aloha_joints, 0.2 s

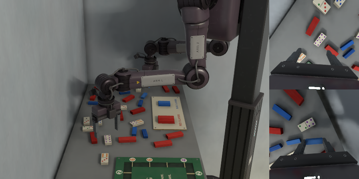R joints 2 1 -10 84 -17 -85 23, 448 -143 44, 1 0 -100, 7 -100 0, 59. L joints -7 -5 34 100 27 -91 99, 322 439 76, 0 0 -100, -34 -94 0, 90. Torso joints 860. Base. Camera -407 1426 813, 47 -78 -41, -85 -52 0
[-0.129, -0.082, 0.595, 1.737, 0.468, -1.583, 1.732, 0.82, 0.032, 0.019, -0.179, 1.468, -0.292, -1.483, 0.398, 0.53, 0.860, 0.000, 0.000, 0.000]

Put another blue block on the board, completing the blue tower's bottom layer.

[-0.129, -0.082, 0.595, 1.738, 0.468, -1.583, 1.731, 0.82, -0.039, 0.018, -0.230, 1.552, -0.194, -1.502, 0.523, 0.44, 0.860, 0.000, 0.000, 0.000]
